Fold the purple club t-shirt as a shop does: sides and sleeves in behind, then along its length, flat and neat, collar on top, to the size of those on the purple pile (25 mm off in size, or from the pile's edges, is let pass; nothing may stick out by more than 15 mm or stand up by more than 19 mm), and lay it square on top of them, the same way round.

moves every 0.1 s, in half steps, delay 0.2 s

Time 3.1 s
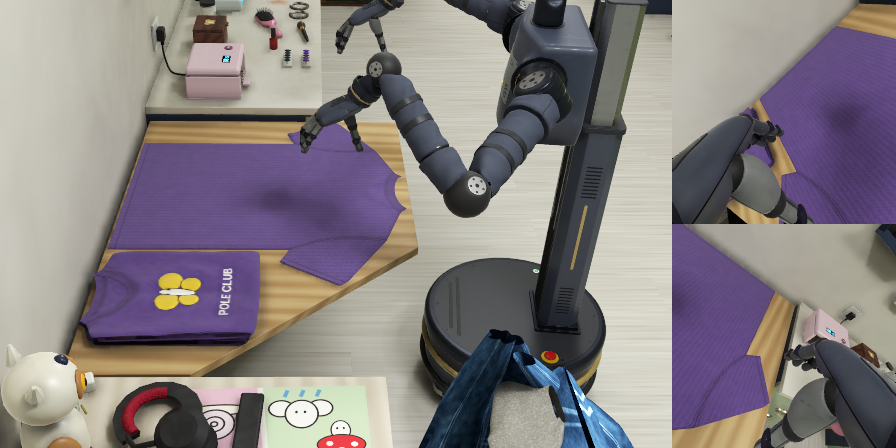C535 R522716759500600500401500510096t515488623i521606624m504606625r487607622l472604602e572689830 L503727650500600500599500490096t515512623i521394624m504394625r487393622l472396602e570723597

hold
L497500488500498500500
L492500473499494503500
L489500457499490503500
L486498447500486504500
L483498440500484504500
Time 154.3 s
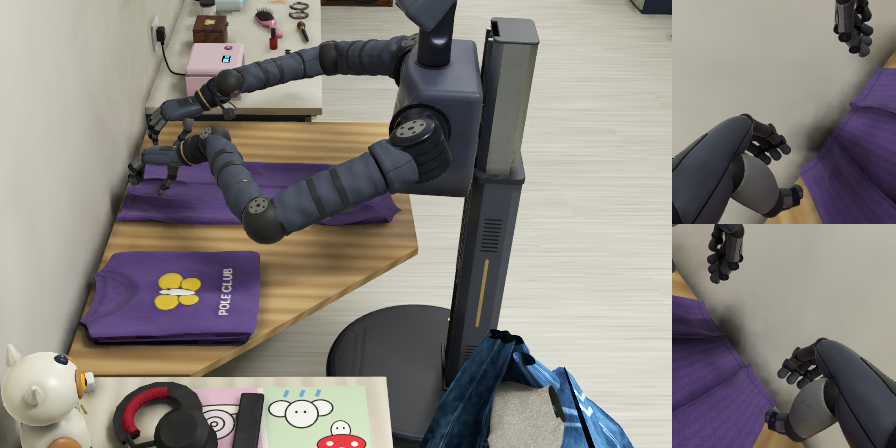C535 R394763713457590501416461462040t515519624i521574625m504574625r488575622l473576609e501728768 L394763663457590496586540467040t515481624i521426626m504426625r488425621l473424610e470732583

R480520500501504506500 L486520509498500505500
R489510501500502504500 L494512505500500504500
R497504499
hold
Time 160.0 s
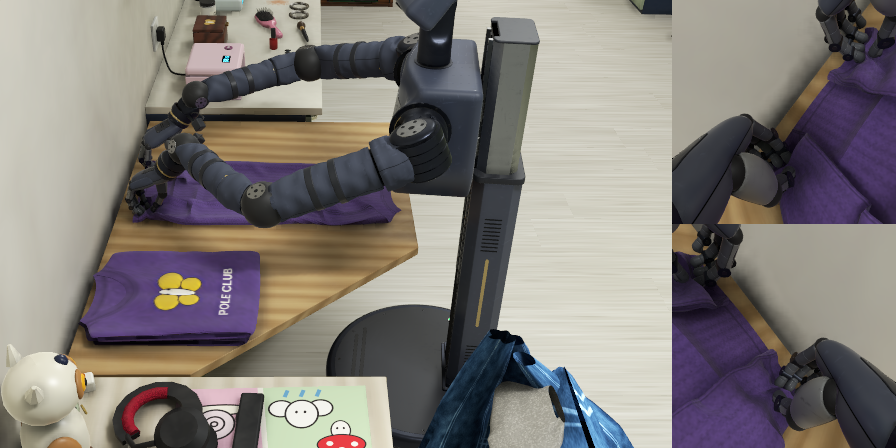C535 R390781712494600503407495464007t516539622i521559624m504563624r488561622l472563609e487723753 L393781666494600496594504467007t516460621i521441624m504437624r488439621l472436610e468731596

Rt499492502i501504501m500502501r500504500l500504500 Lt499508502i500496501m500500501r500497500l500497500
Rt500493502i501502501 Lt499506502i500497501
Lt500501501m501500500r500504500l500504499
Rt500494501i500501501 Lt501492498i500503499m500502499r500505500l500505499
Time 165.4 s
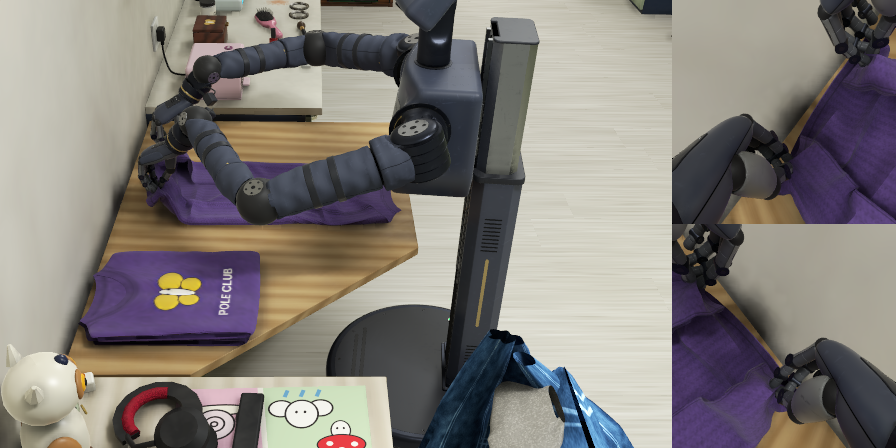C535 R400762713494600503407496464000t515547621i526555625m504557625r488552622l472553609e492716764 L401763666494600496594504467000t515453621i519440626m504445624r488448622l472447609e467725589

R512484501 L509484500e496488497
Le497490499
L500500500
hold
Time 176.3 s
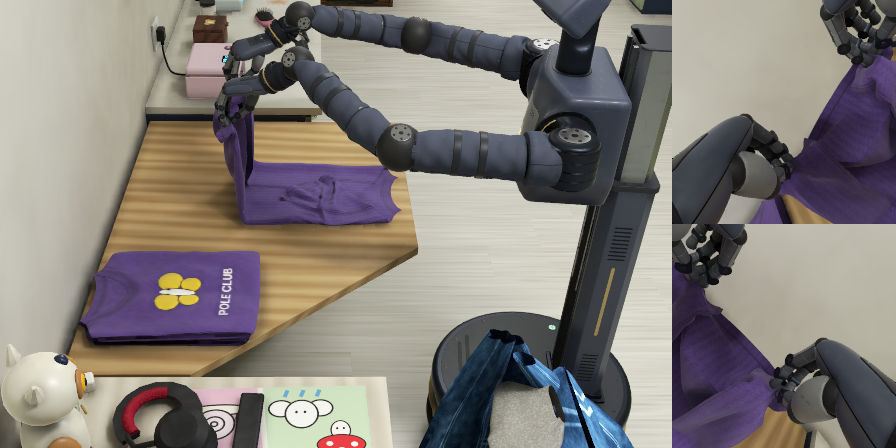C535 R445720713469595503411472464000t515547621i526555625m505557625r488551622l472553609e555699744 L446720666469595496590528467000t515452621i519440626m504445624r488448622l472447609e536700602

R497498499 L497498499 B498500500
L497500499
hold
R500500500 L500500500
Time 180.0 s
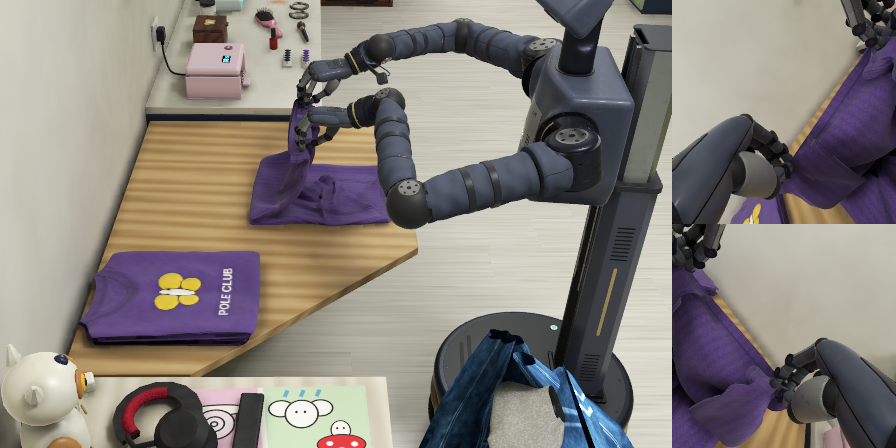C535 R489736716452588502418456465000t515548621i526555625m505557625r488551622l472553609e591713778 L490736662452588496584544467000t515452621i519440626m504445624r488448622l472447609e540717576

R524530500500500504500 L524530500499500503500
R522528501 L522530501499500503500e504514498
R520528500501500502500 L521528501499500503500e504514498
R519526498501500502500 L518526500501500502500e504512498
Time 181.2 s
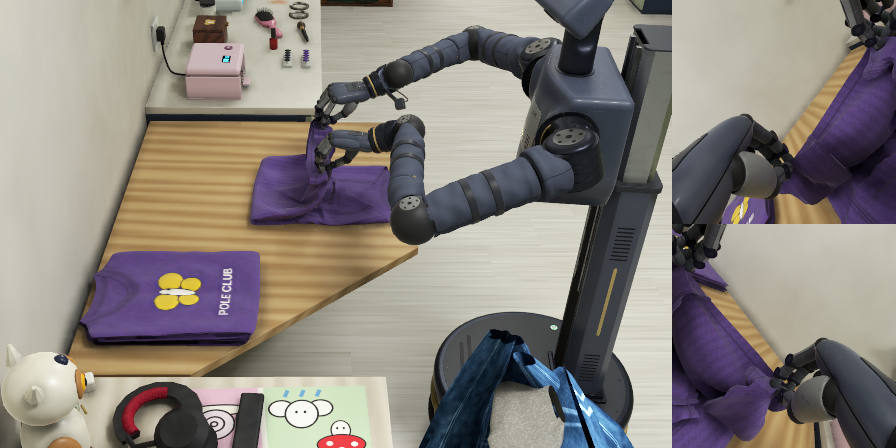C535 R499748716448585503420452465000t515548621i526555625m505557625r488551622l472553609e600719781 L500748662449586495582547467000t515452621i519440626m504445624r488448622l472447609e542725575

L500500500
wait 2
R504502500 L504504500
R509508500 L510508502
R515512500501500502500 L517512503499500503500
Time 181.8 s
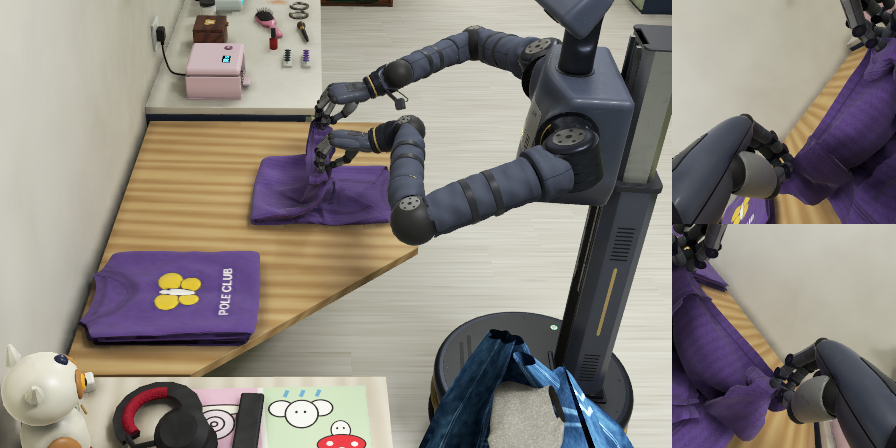C535 R499748716448585503420452465000t515548621i526555625m505557625r488551622l472553609e600719781 L500749662449586496582547467000t515452621i519440626m504445624r488448622l472447609e542725575

R520516500500500504500 L521516503
R524520500 L525520502499500503500
R528522498499500503500 L528522503500500504500
R530524497500500504500 L530524504
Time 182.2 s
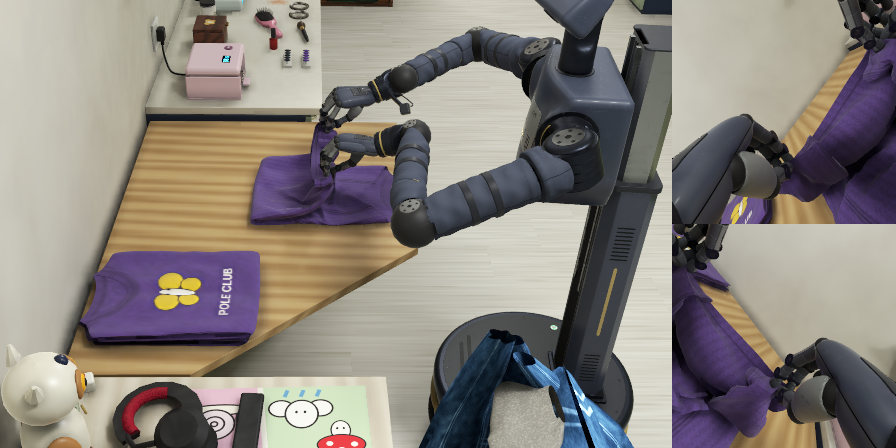C535 R503752716446584502421451465000t515548621i526555625m505557625r488551622l472553609e604720782 L504752663447585495581549467000t515452621i519440626m504445624r488448622l472447609e543728576

R532526498 L533528504499500503500
R533528500502500504500 L534528506500500504500e504516509
R535528499500500504500 L536530505500500504500
R536530497500500504500 L537530505500500504500
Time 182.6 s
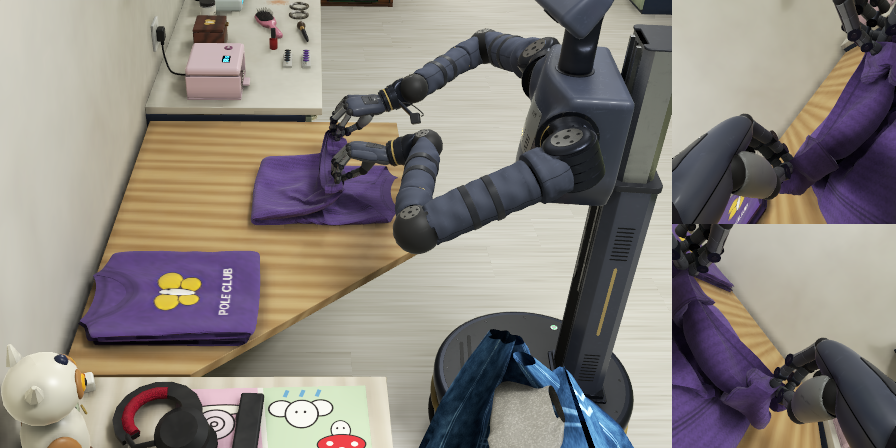C535 R510757715444583503422449464000t515548621i526555625m505557625r488551622l472553609e609722783 L511758664445583496579551467000t515452621i519440626m504445624r488448622l472447609e544732577

R535530499500500504500 L537530505500500504500
R534530497 L536530505500500504500
R534530497499500503500e520500504 L533528504
R532528498500500504500 L533526504499500503500
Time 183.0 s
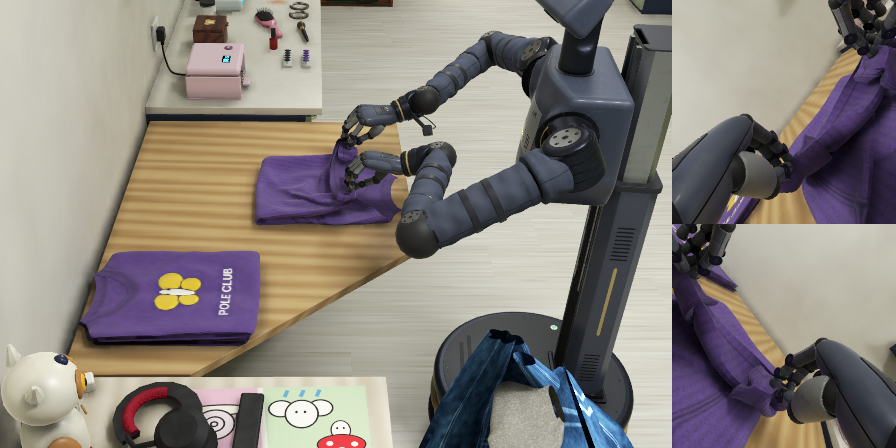C535 R517764715442581502424446465000t515548621i526555625m505557625r488551622l472553609e615724784 L519764665442581496577554467000t515452621i519440626m504445624r488448622l472447609e546738580

R530526499 L530526504500500504500e507516515
R526524499501500502500 L528524503
R523520498501500502500 L524520504499500503500
R519518498501500502500 L521518503
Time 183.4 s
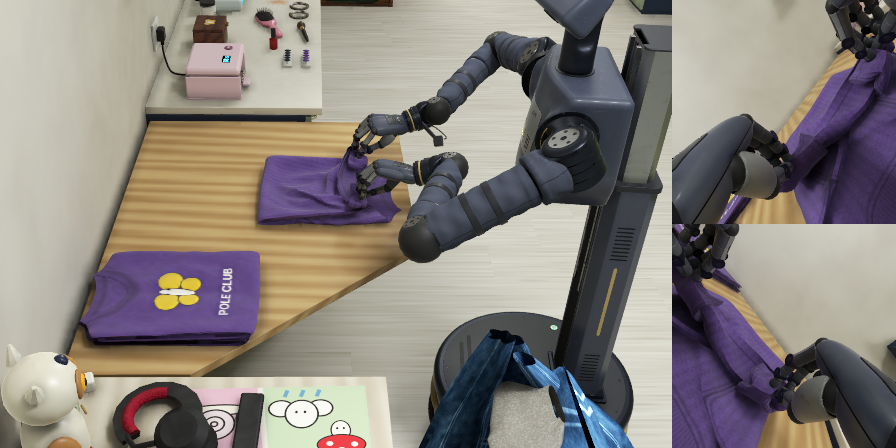C535 R523769715440580502425444465000t515548621i526555625m505557625r488551622l472553609e619724785 L525770666440580496576556467000t515452621i519440626m504445624r488448622l472447609e548742582

R517514499499500503500 L518514500
R513510499 L512510501501500502500
hold
hold
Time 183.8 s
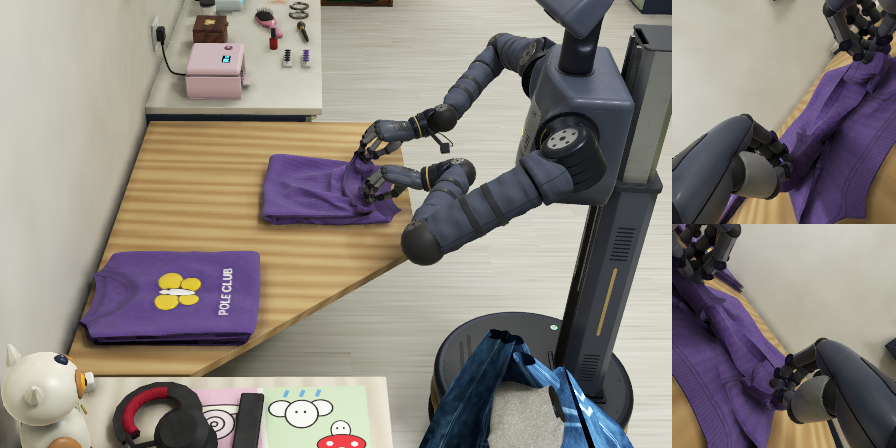C535 R527773714438579502426443465000t515548621i526555625m505557625r488551622l472553609e621725785 L529773666439579495575557467000t515452621i519440626m504445624r488448622l472447609e549744584

hold
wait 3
R496502500 L497502499
R494504501 L495504498
R491506500 L493506499
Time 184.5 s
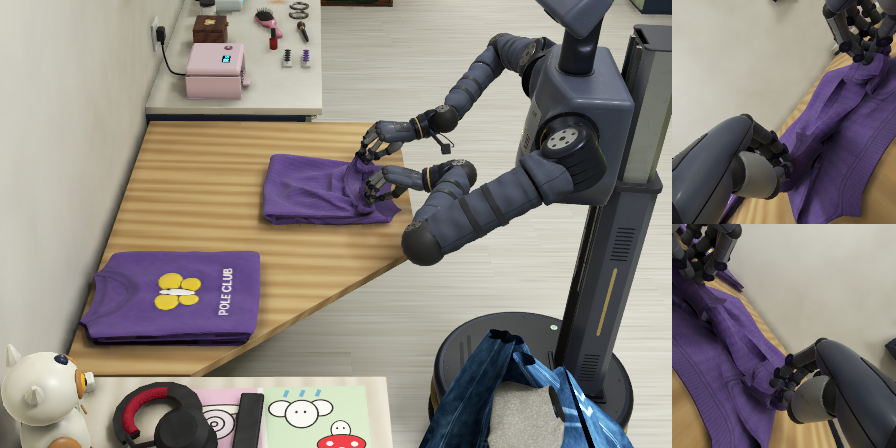C535 R527773714438579502426443465000t515548621i526555625m505557625r488551622l472553609e621725784 L529773666438579496575557467000t515452621i519440626m504445624r488448622l472447609e549744584

R493506499t504524487 L494506501t504476487
R496504500t503514493i494489495m500495497r500505500l500504500 Lt503486493i501515494m501503498r499496500l500495500
Rt501493500i495504499m499505499r500514501l499508500 Lt501507501i501502498m501493500r500492500l499492500
Rt501479503i496512500m499511500r500517500l500515500 Lt500522503i501492499m500487501r500483501l499485500
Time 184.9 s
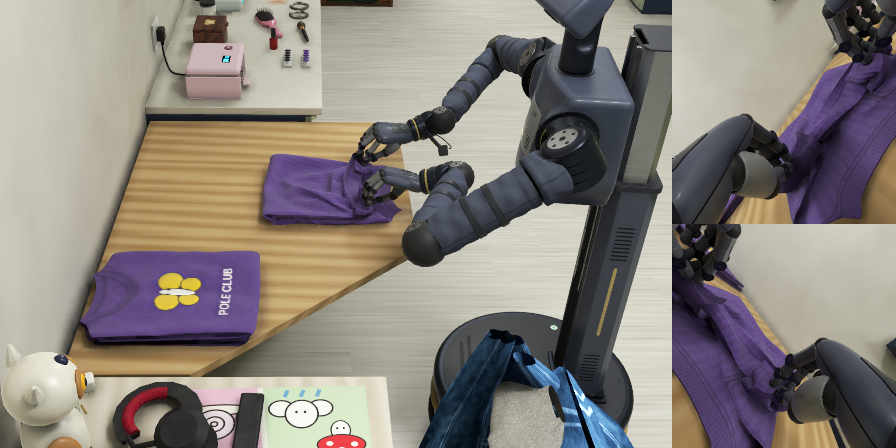C535 R525774714438579502426443465000t514548621i525555625m505557625r488552622l472554609e620726784 L527774666438579496575557467000t515452621i520440626m504444624r488448622l472446609e550745583

Rt502476504i498514501m500511501r500512499 L499500498t499525504i500490500m500487501r500486500l500486500
Rt501481503i499511501m500508501r500507499l500508500 Lm500492501r500491500l501491500
Rt500493501i500504500m500503500l501505500 Lt499507500i500497500m500498500l501496500
Rt500499500 Lt500501500
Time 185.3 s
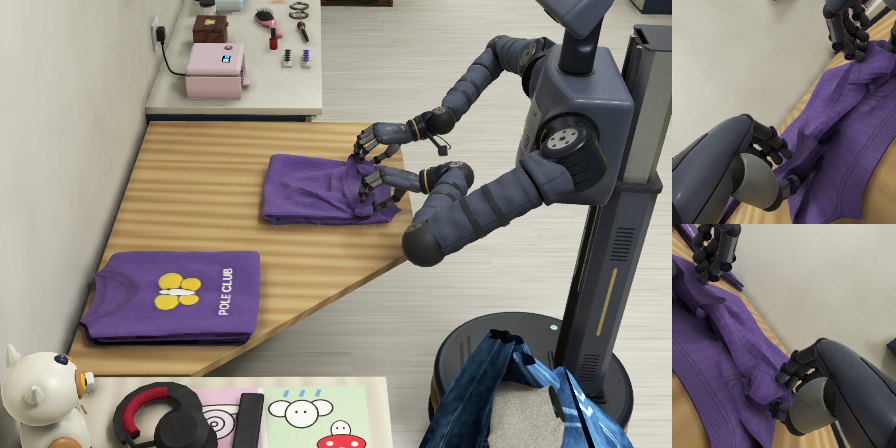C535 R525774714438579502426443465029t515525624i521569625m504569625r487568621l472569609e620727784 L527774666438579496575557467030t515475625i521431625m504430625r488431622l472430609e550745583

Lt500499500
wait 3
R500498500 L500498500
R500492500t500504500m500499500r500495500l500495500 L502492499
R502486499502500499500t500508499i500497500m500498500 L503486501499500498500
R502482499501500497500t500499500i500500501m500499500r500501500l500501500 L503482501500500496500
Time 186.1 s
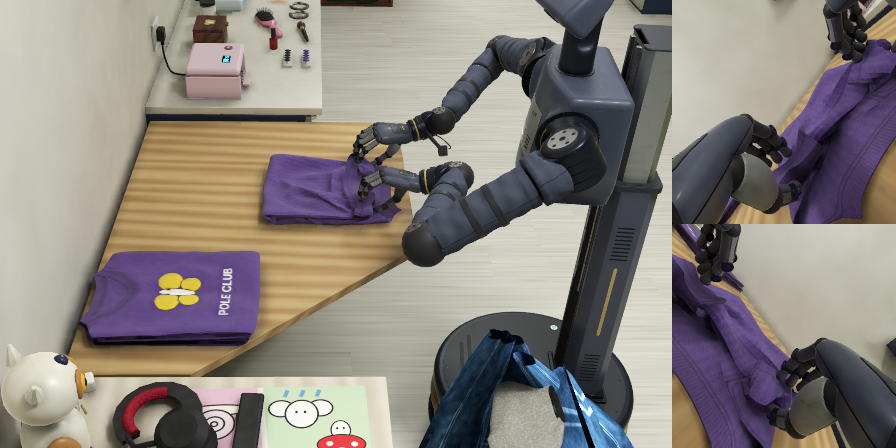C535 R525774714438579502426443465031t515524624i521570625m504570625r487570622l473572609e620726784 L527774666438579496575557467030t515476624i521431625m504431625r488431622l472429609e549744583

R502478499500500496500t500497500 L502478499e492486502
R500474500500500496500i500501500m500501500 L500474500500500496500
R501472502500500496500t500495500i500503499m500504500r500505500l500505500 L500470500500500496500t500504500i500496500m500496500r500495500l500495500
R500468500499500494500t500488500i500512499m500512500r500512500l500512500 L499470498499500494500t500513500i500487500m500487500r500488500l500488500
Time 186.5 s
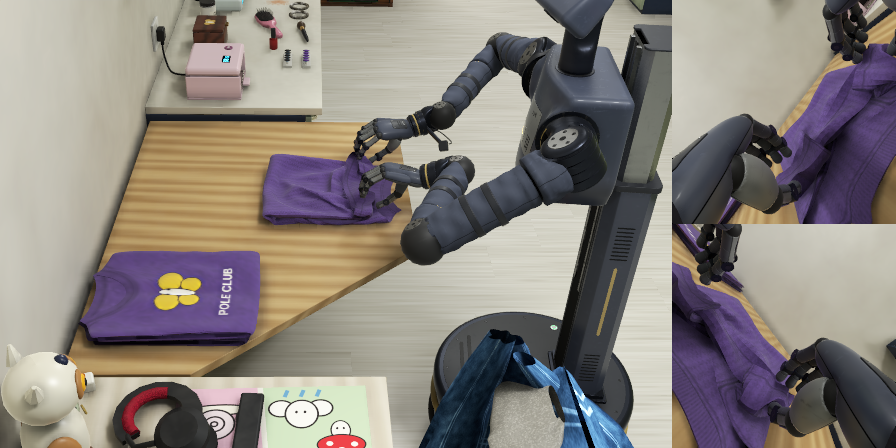C535 R526770714440580502425445464029t515525624i521569626m504569625r487569622l473571610e620723785 L528770666440580496577555467030t515476624i521431625m504431625r488431622l472429609e548742583

R497466499500500491500t500485500i500514500m500515500r500513500l500514500 L497468499500500491500t500514500i500486500m500486500r500488500l500487500
R494466501500500491500m500511500r500510500 L493466499500500491500r500490500
R492466502500500491500 L490466498500500491500l500496499
R490464502499500489500 L489464496499500489500e489478496
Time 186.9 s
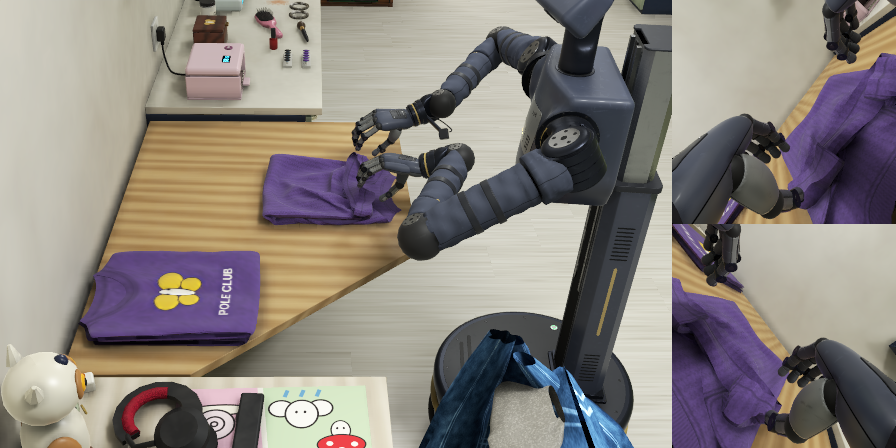C535 R525763714445583503422449464054t515512624i521582625m504582625r487582622l472585610e619719786 L528763666445583496580551467055t515488625i521418625m504418625r488419622l472416610e547740583

R488464503499500489500 L488464497499500489500l500499500e488476497
R486466504502500490500i500501500 L485466496500500491500e491480495
R485468505502500490500 L485468496502500490500e493484494
R484470503500500491500 L484470494500500491500e493482494
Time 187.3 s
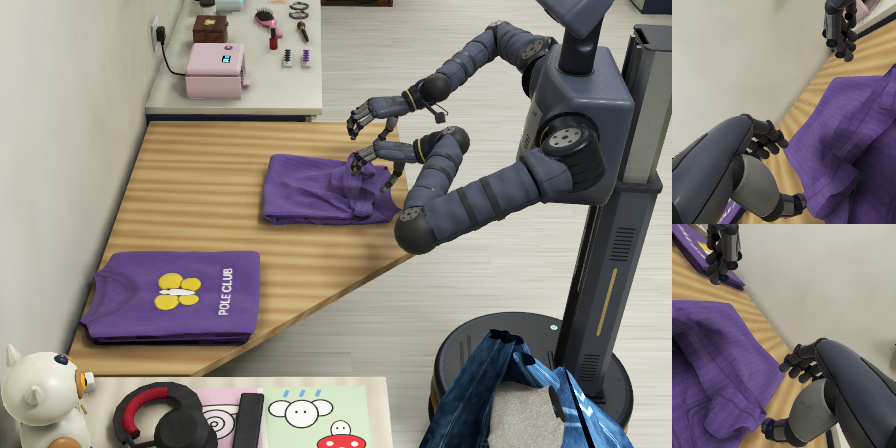C535 R523756715451587503418455465060t515509624i521584625m504584625r487585622l472586610e616716786 L525756665451587495583544467060t515491624i521416625m504416625r488415622l472413609e545735582

R486472502498500492500 L484472494500500491500
R486474502499500494500 L483474497501500493500
R486478504501500493500 L485478496499500494500
R486482504 L487484495500500496500
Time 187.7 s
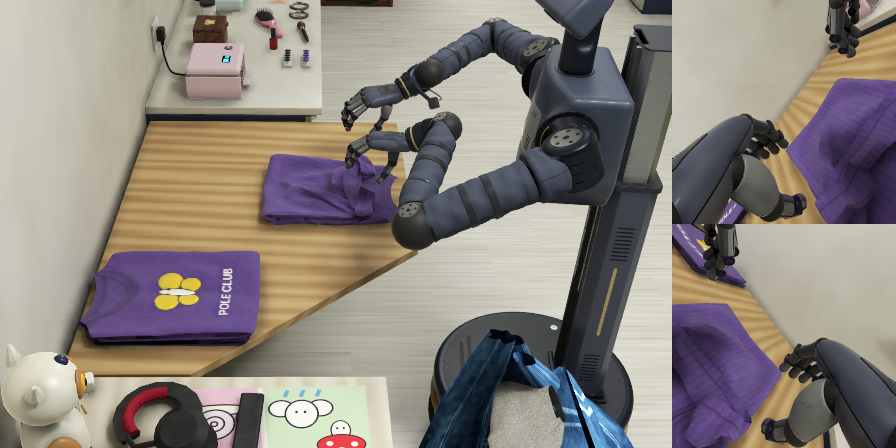C535 R520749716457590503415460464061t515509624i521584625m504584625r487585622l472586610e613714786 L522749664458591496586539467060t515491624i521416625m504416625r488415622l472413609e543732581

R489486501500500496500 L489488496500500496500
R496492500 L493492499
hold
hold
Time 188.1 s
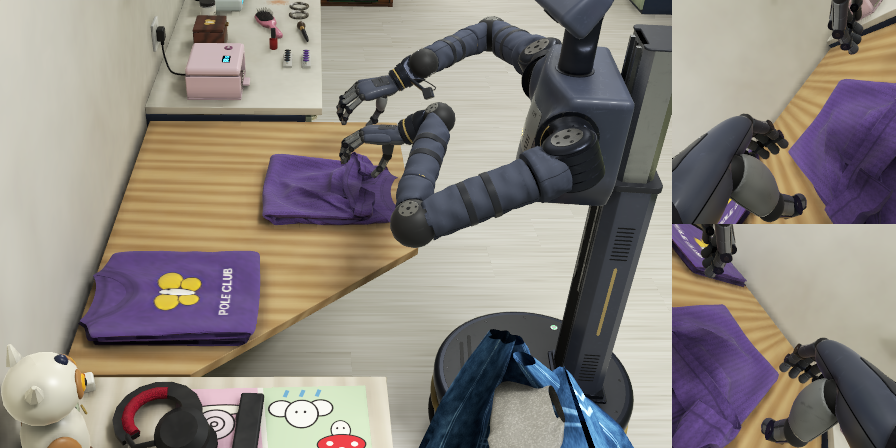C535 R518746716461592503414464464061t515509624i521584625m504584625r487585622l472586610e610714785 L519746664461592496587535467060t515491624i521416625m504416625r488415622l472413609e543730580

R500500500
R497500499t500502500i500499500r500498500l500498500 L499500498i500501500r500502500l500502500
R488500499499500498500t500507500i500497500m500498500 L490500498501498497500t500494500i500504500m500502500
R478500499499502494500t500502500i500498500 L478500499502498495500t500498500i500502500
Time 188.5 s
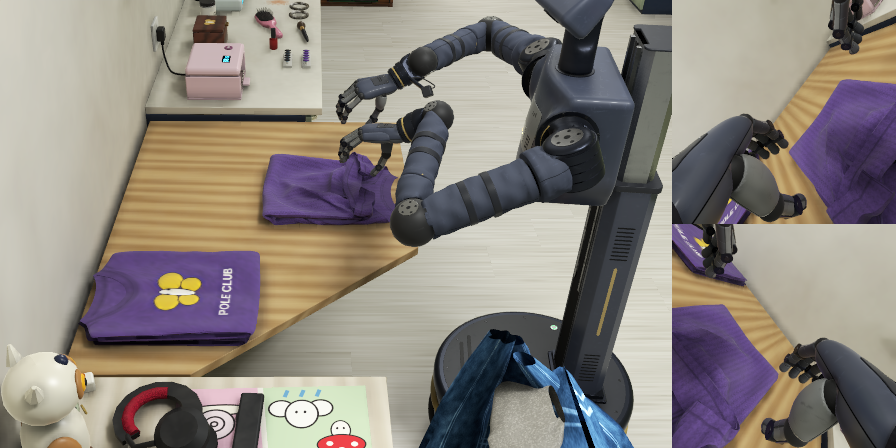C535 R518746716461592503414464464060t515509624i521584625m504584625r487584622l473586610e610714785 L519746664461592496587535467060t515491624i521416625m504416625r488416622l472414609e543730580

R471500498498502492500 L469500499501498493500t500492500i500504500m500502500
R466502498498502492500 L463500497500498491500t500501500i500499500
R462502498499502489500e461502487 L460502499502498490500
R457502498499504487500e455500484 L457502498504496489500
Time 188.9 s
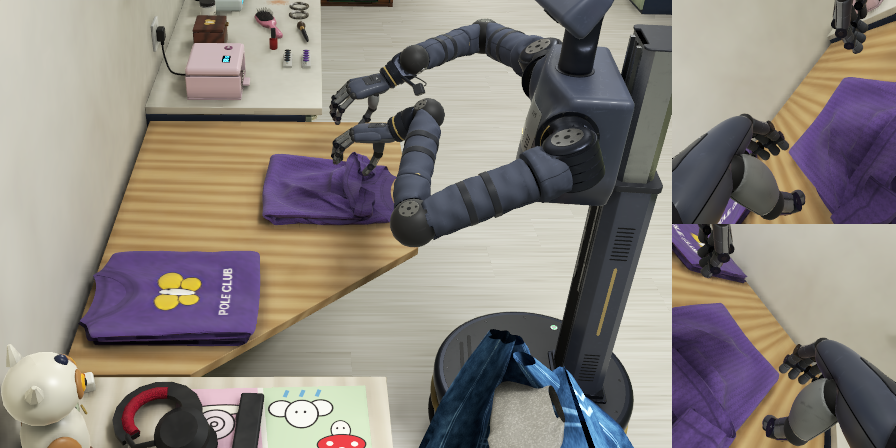C535 R512746716465594502412468466056t515512624i521582625m504583625r487583622l472584610e604715783 L513746663466594496590531469051t515485625i521420625m504418625r488417622l472415609e543730580

R453502498499504487500 L453504498503496488500
R450506497499504487500 L448506498503496488500
R448508498498504486500 L446506499503496488500e496490500
R446510499498504486500 L446508499504496485500
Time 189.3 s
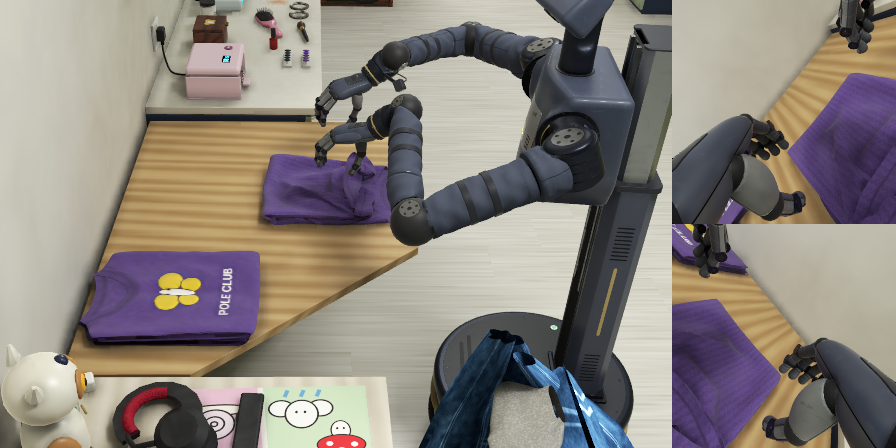C535 R502747716475597502408477468056t515511624i521582625m504583625r487583622l472584610e594716779 L503747663475597497593523472055t515488624i521418625m504418625r488417622l472415609e542729580

R446508497498504486500 L446510499504496485500
R446512497498504486500 L446512499504496485500
R446512497499504483500 L446512497504496485500
R448514498499504483500 L446514497504496485500
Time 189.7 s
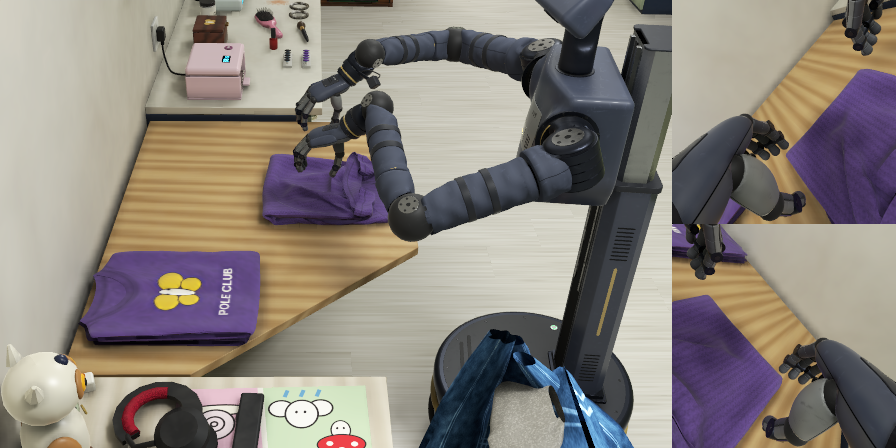C535 R491750715487599501405487471056t515511624i521582625m504583625r487583622l472584610e582717772 L492750663487599498596512475055t515488624i521418625m504418625r488417622l472415609e541727582

R450516497499504487500 L446516499502496486500
R452520496499504489500 L449518499501496488500
R454522497499504489500 L454522501501496488500
R457526498502504490500 L457528498500496491500
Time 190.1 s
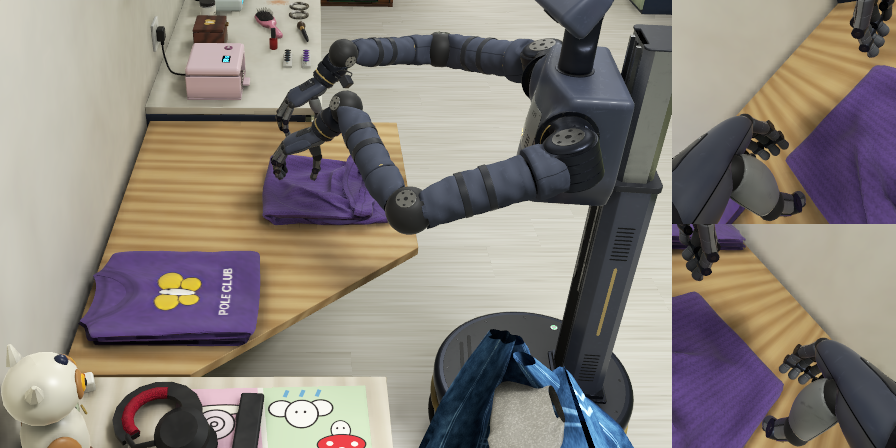C535 R480753714498600500403498474056t515511624i521582625m504583625r487583622l472584610e572717763 L481753663498600500598502478055t515488624i521418625m504418625r488417622l472415609e540726587

R461530496502504490500 L460530499500498491500
R465532496500504491500e469498462 L462532500500498491500
R468532497499504494500 L464532499501496493500
R471530498500502496500 L470532501499496494500
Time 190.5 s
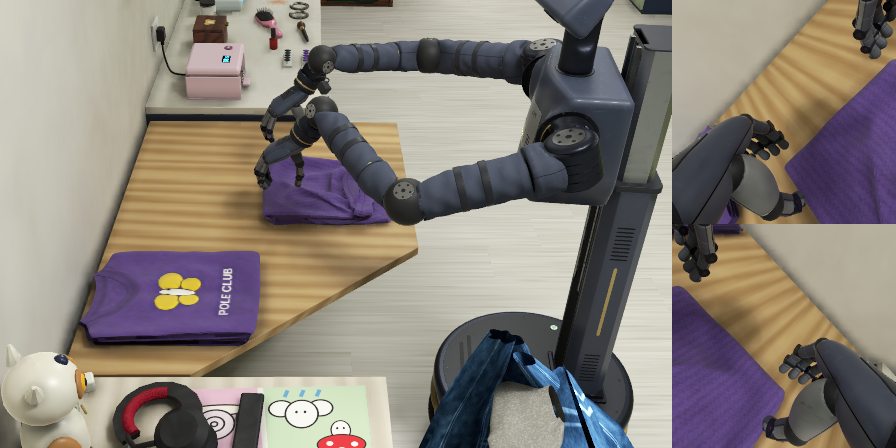C535 R472760714507600500403507477056t515511624i521582625m504583625r487583622l472584610e564718754 L472760663507600500598493480055t515488624i521418625m504418625r488417622l472415609e540725593

R474530497502502495500 L474528501499498494500
R477526498502502495500 L478526499500498496500
R479522499500502496500 L479524499500498496500
R485518500 L485520500
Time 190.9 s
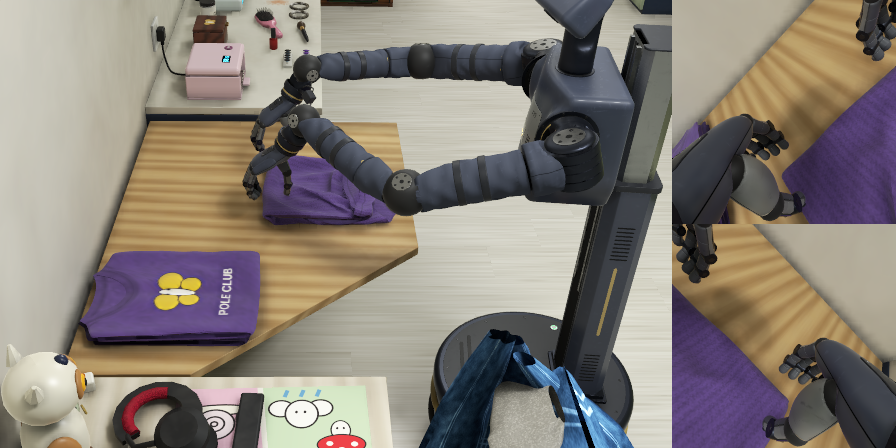C535 R466766713511599500403511478056t515511624i521582625m504583625r487583622l472584610e559718746 L466766663512599500598488482055t515488624i521418625m504418625r488417622l472415609e540724600

R491510500 L492510502
R497504499502500499500 L498502501500500500500
hold
R502498499500500500500
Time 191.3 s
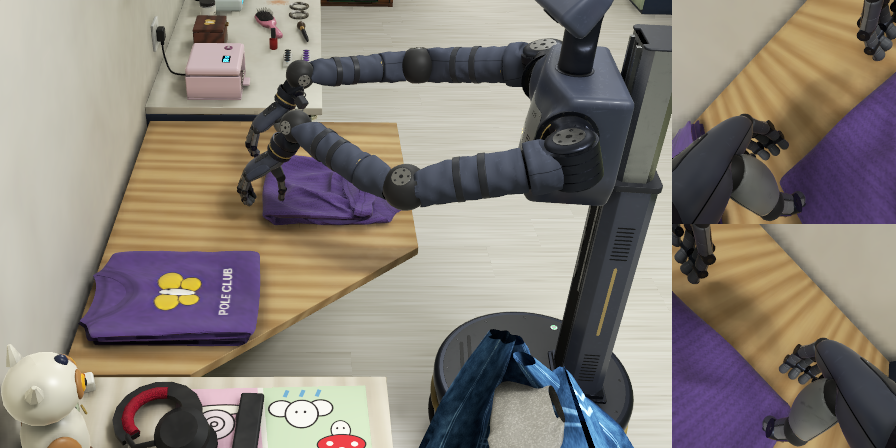C535 R464769713513599500403513479056t515511624i521582625m504583625r487583622l472584610e557719742 L464769663513599500598487482055t515488624i521418625m504418625r488417622l472415609e540724603

hold
L500502500
R500504500 L500504500
R500508500 L502508499
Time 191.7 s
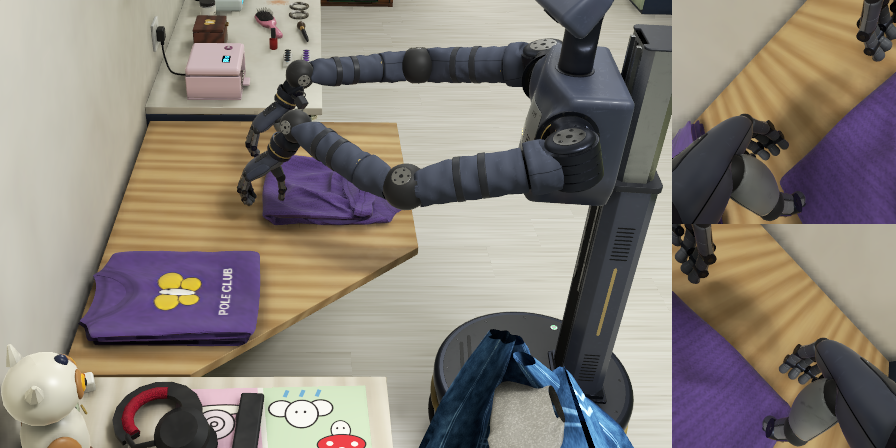C535 R464769713513599500403513479056t515511624i521582625m504583625r487583622l472584610e557719742 L464769663513599500598487482055t515488624i521418625m504418625r488417622l472415609e540724603

R500514500 L502514499
R500516500 L500518500
R500520500 L500520500
R500524500 L500522500
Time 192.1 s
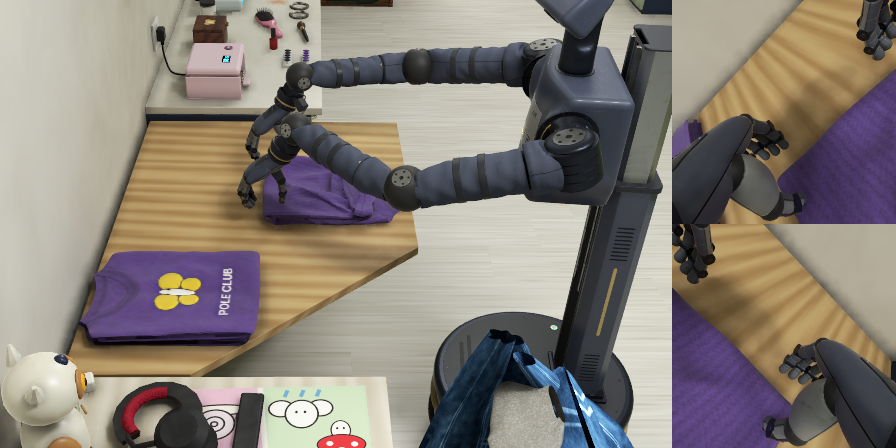C535 R464772713513599500403513479056t515511624i521582625m504583625r487583622l472584610e557720742 L464772663514599500598487482055t515488624i521418625m504418625r488417622l472415609e540725603

R502526499 L499524498
R502524499 L500524500
R500520500 L500522500
R500518500 L500518500e500502500
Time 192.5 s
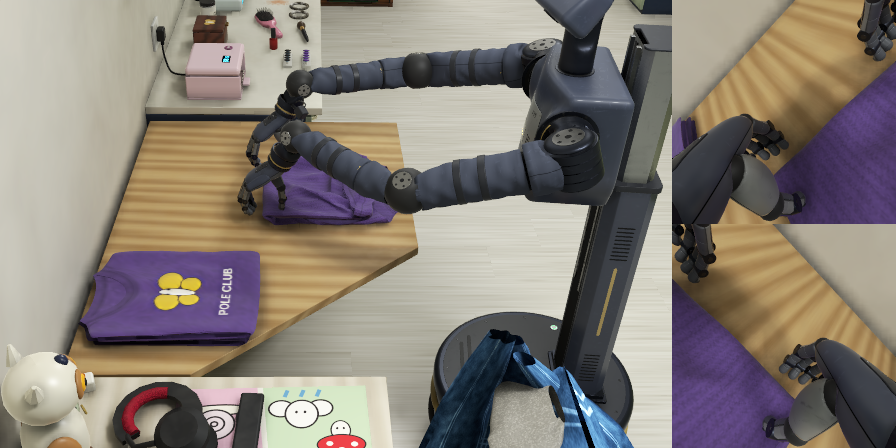C535 R464777713513599500403513479056t515511624i521582625m504583625r487583622l472584610e558722741 L464777663514599500598487482055t515488624i521418625m504418625r488417622l472415609e541727604

R500516500 L500514500
R500512500 L500510500
hold
hold
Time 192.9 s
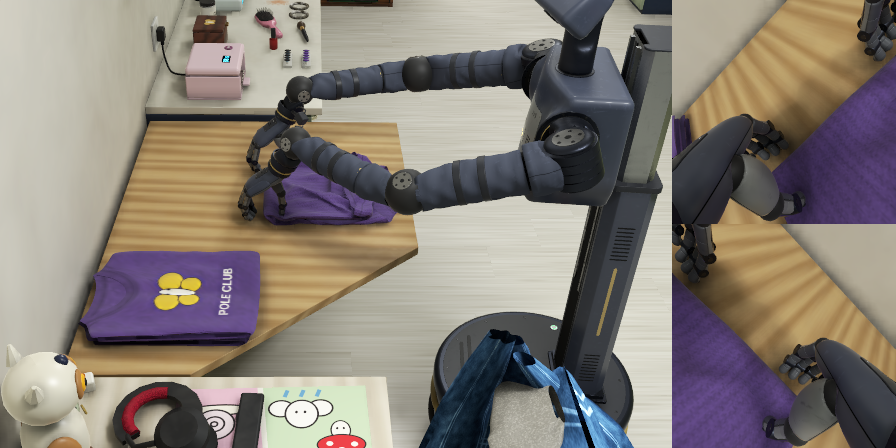C535 R464780713513599500403513479056t515511624i521582625m504583625r487583622l472584610e558724740 L464780663514599500598487482056t515488624i521418625m504418625r488417622l472415609e541728604

Rt500500501 Lt500501500
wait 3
R503502501499500498500t500502500i500498500m500499500r500494500l500495500 L502502499t500497500i500502500m500501500r500506500l500506500
Rt501511499i499494500m500497500 L504502498501500497500t501489499i500506500m500503500
R504502500501500497500t500501499i500499500m500499500r500496500 L504502498500500496500t500497500i500502500m500501500r500505500
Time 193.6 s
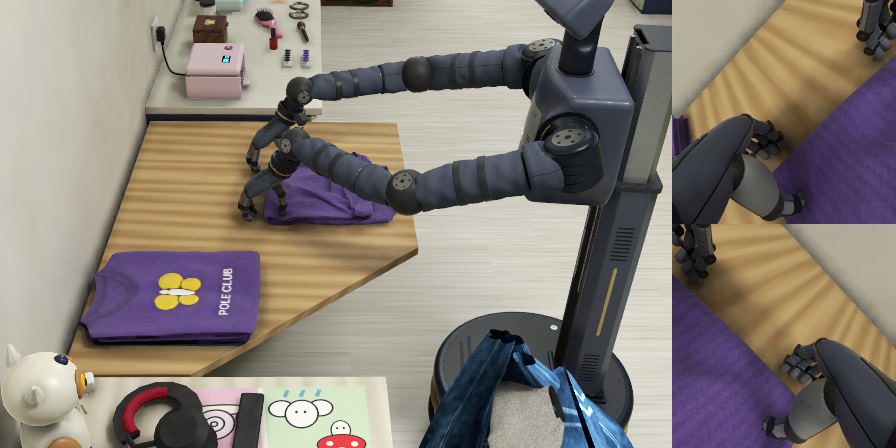C535 R464780713513599500403513479056t515511625i521582625m504583625r487582622l472584610e558724740 L464780663513599500598487482056t515489624i521418625m504418625r488417622l472416609e541728604

R504502500500500496500t501512498i500493499m500495499r500496500l500496500 L504504498t501487499i500507500m500505500r500504500l500503500
R503502501500500496500t501522496i500487499m500492499r500496500l500496500 L504504500501500497500t502477496i500512499m500508499r500504500l500504500
R503502501t502525495i499486498m500491499r500496500l500496500 L504504498500500496500t502474494i500514498m500509499r500504500
R504500500501500497500t502522494i499487498m500491499r500495500l500495500 L504502498500500496500t502480494i500513497m500510498r500506500l500506500
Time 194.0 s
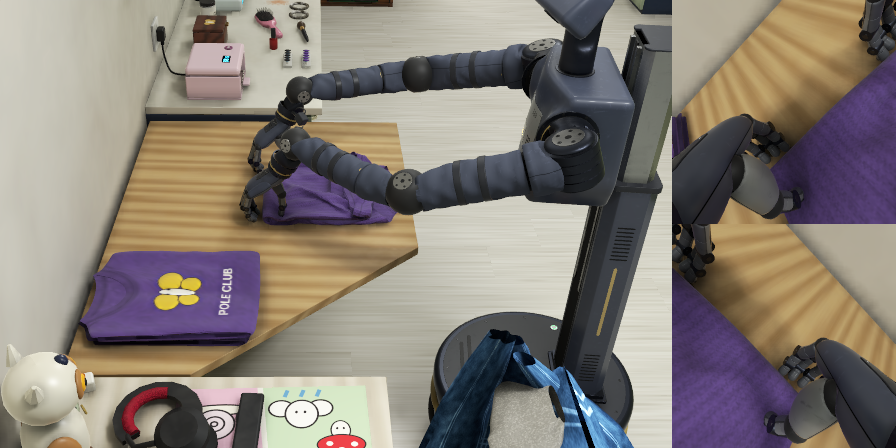C535 R465781714516599500403516479042t516520624i521576625m504578625r487576622l472578610e557724740 L465781663515599500597485482041t515479624i521425625m504422625r488424622l472422609e541728604

R505502502500500496500t500509498i500492499m500492500r500492500l500492500 Lt500492498i500507499m500507500r500507500l500507500
Rt499499501i500496500r500492500l500492500 L504502498501500497500t499501501i500502500m500503500r500504500l500504500
R503502501501500497500t499496502i500498500 L504502498500500496500t499510503i500497501m500499501r500500499l501500500
R505500502500500496500t499494502i500501500m501500500r500499500l500499500 L504500500t498515504i500494502m500498501r500497500l500497500
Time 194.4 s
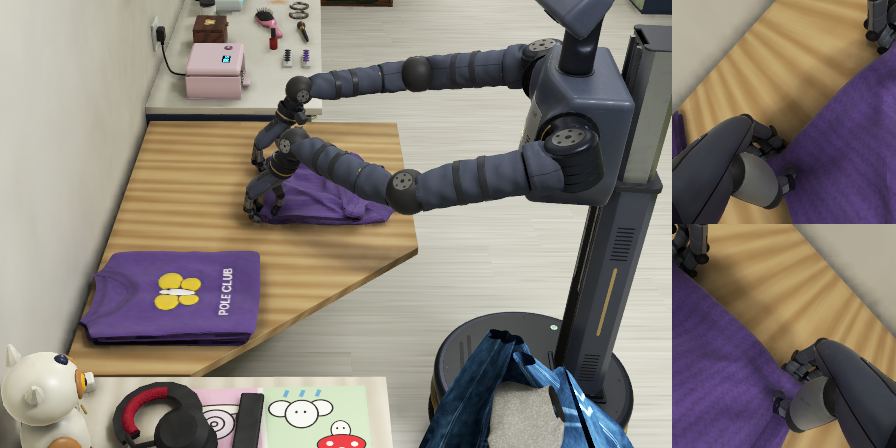C535 R466781714518598500404518479010t517540620i520563624m504567624r487568622l472570610e557724740 L466781663518598500597482482012t517461620i521436624m504432624r488432622l472430609e541728604

R505500502t499491503i500503501m500501501r500502500l500502500 L504500500500500496500t499512503i500497501m500500501r500499500l500499500
R504502500501500497500t499489503i501505502m500502501r500504500l500504500 L506502499t499509502
R504502500501500497500t499494502r500500499l500501500 Lt500502501i500503500m500503500r500503500l500503500
R504500500t499496501i501500500m500499500r500500499 L504502498499500498500t501490498i500505499m500502499r500505500l500506500
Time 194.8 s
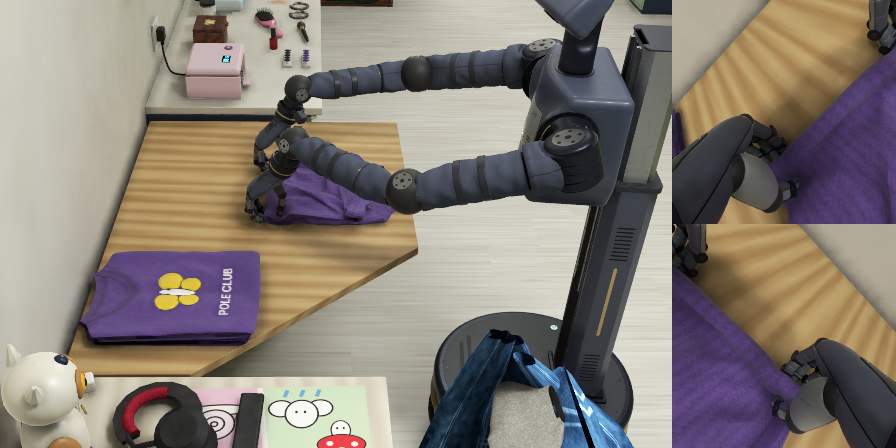C535 R467781714520598500404520479019t516532623i520565625m504567625r487566622l472568610e557723739 L467781662521598501596479482027t515473624i521431625m504431625r488430622l472428609e541727605

R505500502499500498500t500500501i500497500m500497500r500497500l500497500 L505500497t502478494i500510498m500504499r500505500
Rt501509498i499494498m500498499r500495501l500495500 Lt503468487i499516495m500507497r500504500l500504500
R504500503t502519494i499490497m500496498l500495500 L504500498t503471487i499516495m500508498r500503500
R505498502t503529488i499485495m500493497r500496500l500496499 L504500498i499514495m500508498r500503500l500503500
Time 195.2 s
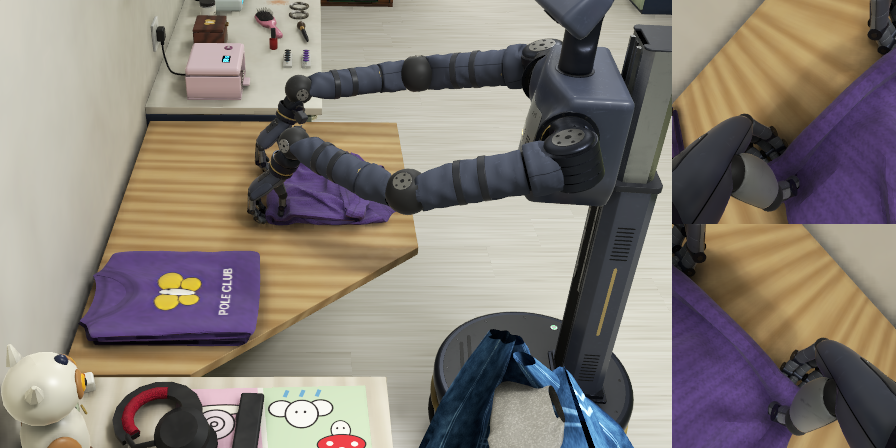C535 R468781714522598500405521479022t515529625i521566626m504566625r487566621l472567610e557723740 L468781662522598500596478482011t516462622i521438624m504435624r488436622l472434609e541728604

Rt503527487i500485495m500492498 L504500498t503479490
R504500500t503523488 L504500500t503478489i500516494m501508497r500503500l500503500
R504500500t503524488i499485495m500494498r500498500l500499500 L506500499i500517494m501508497
R504500500t503524488i499484495m501493498r500497500l500498500 L506500499t503477489m500509497r500502500l500502500
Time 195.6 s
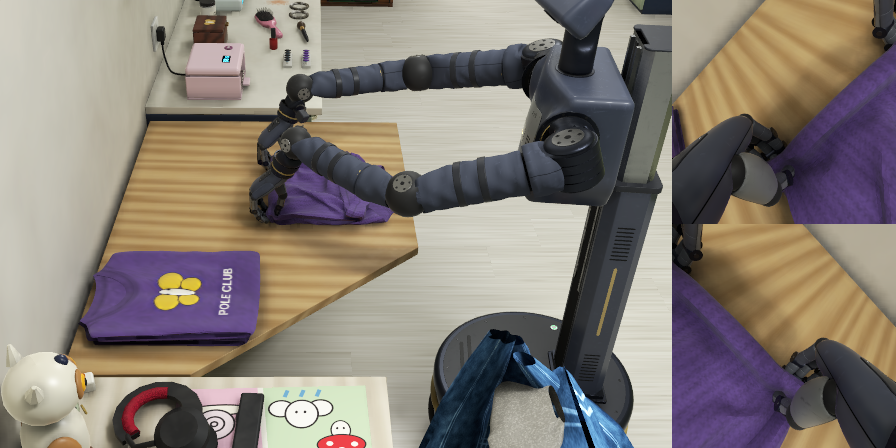C535 R469780714522598500405521479005t516542621i521560624m504562624r487562622l472562609e558724741 L468780662522598500596479482004t516457620i520438624m504437624r488439622l472437609e541728603

R504498500t503525488i499483494r500496500 Li499518494m500509497r500502500
R505500502t503525487m500492498l500498500 L504500500l501502500
R505500502t503526486i499482493r500497499l500498500 L506500499t502477488i499520493m501510497r500502500
R505500502t503527486m500491497r500497499 L505500497t503476487l500502500
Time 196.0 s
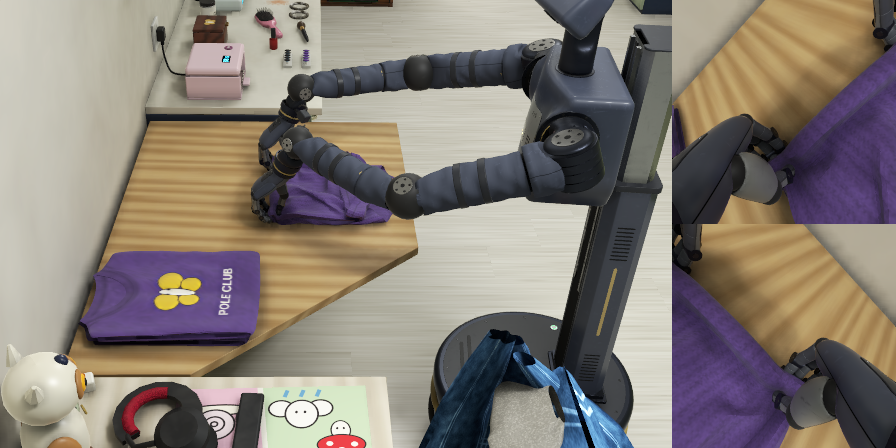C535 R470780714522598500405521479004t517542622i521560625m505561624r487559622l472561609e559724743 L469780662522598500596479482004t517456621i521437625m504438625r488441622l472440609e541729602

R504498500l501498500 L504500498m500510496r500502500
Ri498481493 Lt502475487i498520492m500510496
Rr501497499 L502500499l500501500
Li499521492
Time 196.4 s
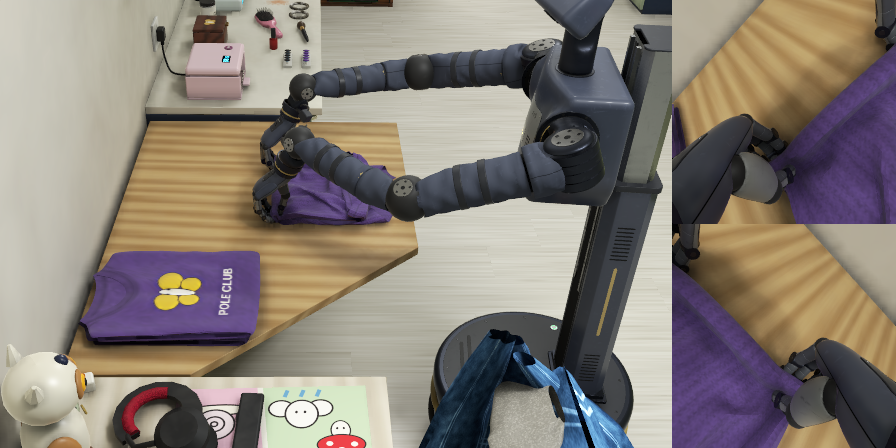C535 R471780715522598500405521479004t517542622i522560625m504560625r487558622l472558609e559724744 L470780662522598500596478482004t517457621i522438625m504438625r488443622l472442609e541729601

Rt503528485m501491496l500499500 Lr500501499
Ri499480492
Lm500510496
Lt503474486r500501500
Rr500497500
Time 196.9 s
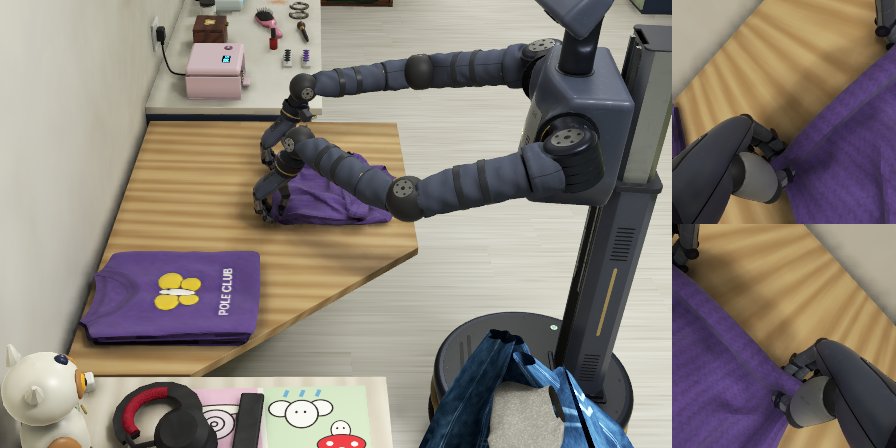C535 R471780715522598500405521479004t518541622i523560625m505560624r488557622l473557609e559724744 L471780662522598500596478482004t517457621i521438625m504439625r487443622l472442609e542729601

Lm501510496
hold
Lr500501500
R502498499 L500498500
R504490500501500502500e503490512 L503490501501500502500
R507482501 L506482499
R507474501500500504500 L508476498500500504500
